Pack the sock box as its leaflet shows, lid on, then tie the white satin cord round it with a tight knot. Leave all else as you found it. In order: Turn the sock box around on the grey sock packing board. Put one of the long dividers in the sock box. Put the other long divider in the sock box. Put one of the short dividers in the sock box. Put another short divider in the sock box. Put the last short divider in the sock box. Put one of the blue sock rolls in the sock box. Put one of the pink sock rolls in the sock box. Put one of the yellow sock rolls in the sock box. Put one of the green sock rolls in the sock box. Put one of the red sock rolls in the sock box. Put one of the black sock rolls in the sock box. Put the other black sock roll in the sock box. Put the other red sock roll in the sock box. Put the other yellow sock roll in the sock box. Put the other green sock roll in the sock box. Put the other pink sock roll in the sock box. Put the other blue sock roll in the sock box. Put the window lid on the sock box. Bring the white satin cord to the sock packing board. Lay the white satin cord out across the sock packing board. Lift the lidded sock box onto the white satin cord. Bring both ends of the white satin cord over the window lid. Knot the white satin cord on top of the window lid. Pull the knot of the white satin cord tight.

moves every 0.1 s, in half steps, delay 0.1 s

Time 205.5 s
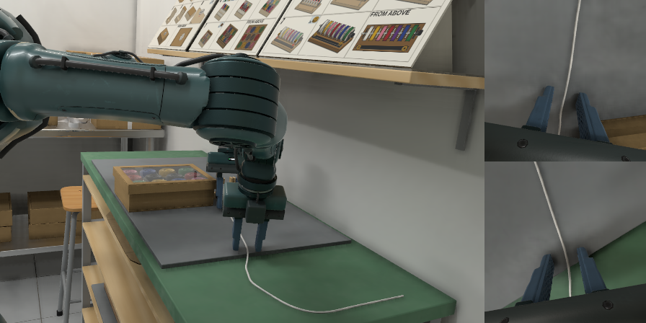C513 R512593451496597524599501513031e504515367 L503590504504597476401500484028e428518525

R500508500 L500504500500500500497
R498508500500498500497
L500504500498500500497
R498508500500500502497
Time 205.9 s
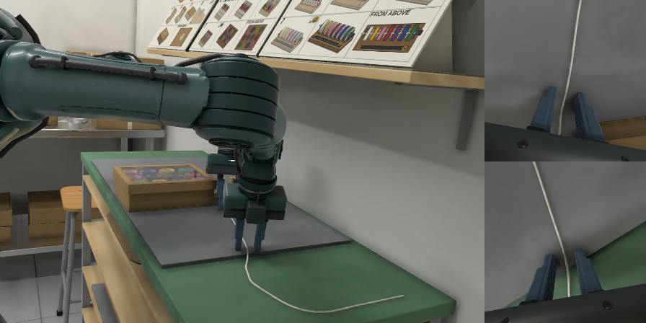C513 R513593451497597524599499514026e504515367 L503591504504597476401500484022e428518525

L498504500500500502497
R498508500498500500497
R498508500498500500500 L498504500500500502497
R498508498500500502497
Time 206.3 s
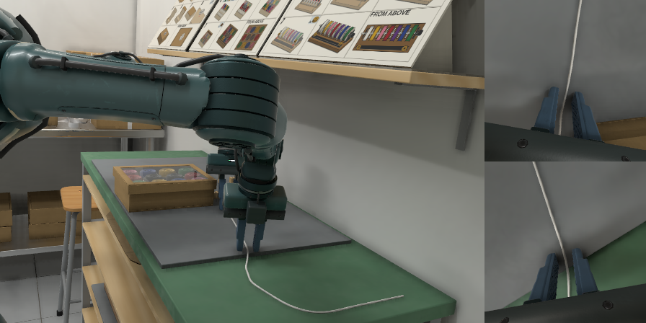C513 R513593451497597524599500513019e504515367 L503591504504597476401500484017e428518525

R498508500500500502500 L498504500498500500497
R498508498498500500497
L498504500500500502497
R496508499500500502497
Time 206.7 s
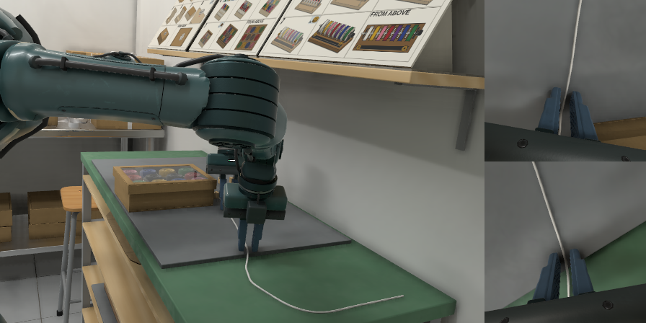C513 R513593451497597524599500513014e504515367 L503591504504597476401500484011e428518525

R498508498500500502500 L500504500500500502497
R498508500498500500497 L500504500
R498508500498500500500 L498504500500500500497
R498508500500500502497
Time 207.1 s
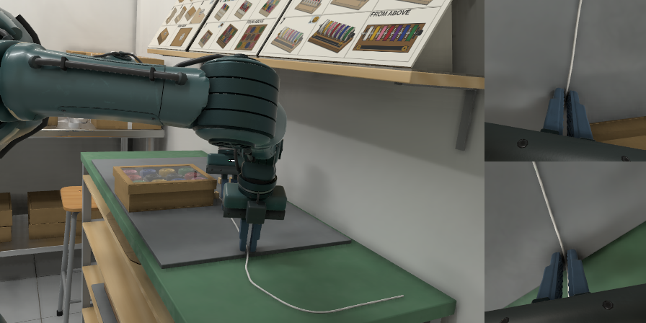C513 R513593451497597524599500513008e504515367 L503591504504597476401500484003e429518525

hold
L500504500
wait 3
R496498499 L498492498
R491486496498498500500 L491478496
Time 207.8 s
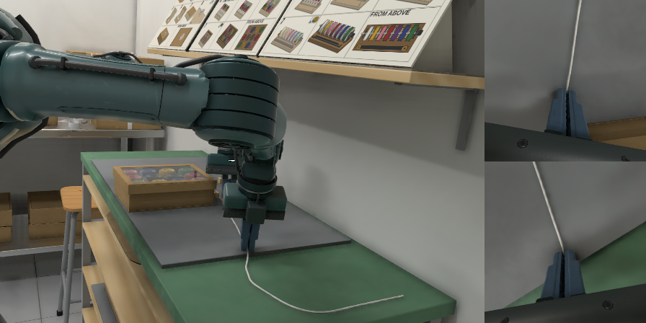C513 R512593451497597524599500513002e504515367 L502591504504597476401500484002e428518525

R486472491500496500500 L480462490498496500500
R483466487500492500500 L466458480498492500500
R476474484500484500500 L452470473500484500500e460460532
R474482481500476500500 L441488469500478500500e458468533
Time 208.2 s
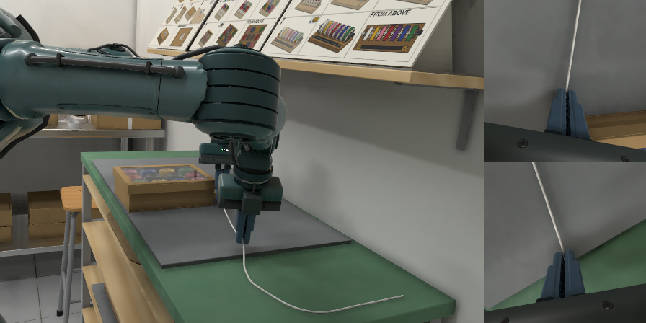C513 R508587449495597524598500520002e504512363 L495583500506597476403500478002e422511531

R473490479500472500500 L437498468500476500500
R473498479500472500500 L437500468500476500500
R476506480500474500500 L438500467498476502500
R478512482500476500500 L443502470498478502500
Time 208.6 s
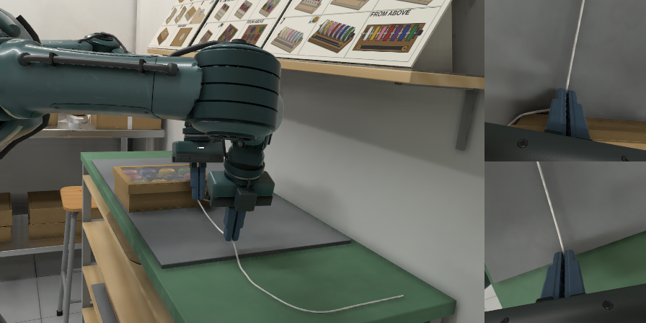C513 R503586444491597522592500539002e504512359 L482583493510597478408500460002e412507537

R483518485500484500500e499500496 L457514478500486500500
R488524490498492500500e500502500 L471526485500492500500
R493526493 L484532493
R495524495500500500521 L491530498500500502522
